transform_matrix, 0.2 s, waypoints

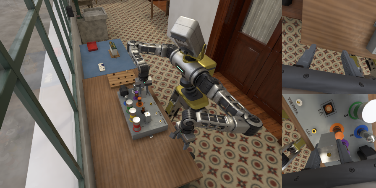R 352 -61 196, 0 -1 -100, 97 -23 0, 35. L 324 403 207, 0 0 -100, -6 -100 0, 60. Base. Camera 697 768 1020, -27 -68 -69, -92 38 -2
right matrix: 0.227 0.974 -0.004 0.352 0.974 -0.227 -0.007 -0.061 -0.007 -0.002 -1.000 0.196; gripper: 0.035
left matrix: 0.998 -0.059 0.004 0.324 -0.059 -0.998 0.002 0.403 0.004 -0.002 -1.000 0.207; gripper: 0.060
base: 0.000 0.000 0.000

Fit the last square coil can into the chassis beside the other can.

right matrix: 0.132 0.991 -0.006 0.371 0.991 -0.132 0.001 -0.021 0.000 -0.006 -1.000 0.196; gripper: 0.000
left matrix: 0.998 -0.059 0.005 0.324 -0.059 -0.998 0.001 0.403 0.005 -0.001 -1.000 0.208
